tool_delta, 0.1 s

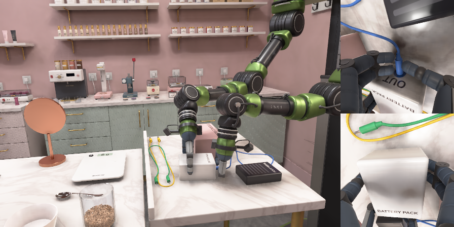R 52 363 747, 0 99 -12, 2 12 99, 93, tips 0 -58 145, 12 53 147, -12 53 147. L 159 380 745, -3 88 46, -20 45 -87, 10, tips 0 15 128, 12 -12 130, -12 -11 131. Base. Camera 401, -1 24 97, 100 3 0

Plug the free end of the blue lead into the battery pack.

R500501499501500500521t500489501i500511500m500511500 L500500500500500500514t500506501i500493500m500492500 B500500500
